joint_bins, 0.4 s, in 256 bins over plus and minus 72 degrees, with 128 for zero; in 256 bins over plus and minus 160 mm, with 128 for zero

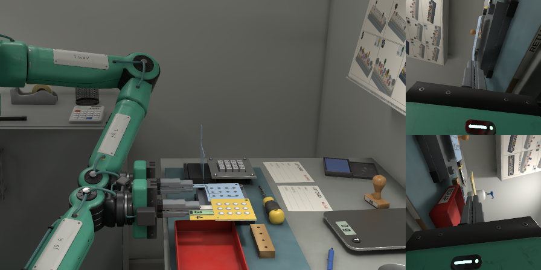R joints 28 30 -63 124 -45 -74 -16, 572 -96 74, 100 0 0, 0 0 100, 0. L joints 84 18 -127 119 -17 -108 31, 570 57 56, 100 0 0, 0 1 -100, 0. Torso joints 490. Base. Camera 485 -1105 559, 10 95 -31, 100 -9 3

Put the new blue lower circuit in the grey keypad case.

128 128 128 128 128 128 128 0 127 130 129 128 125 130 127 4 129 128 128 128
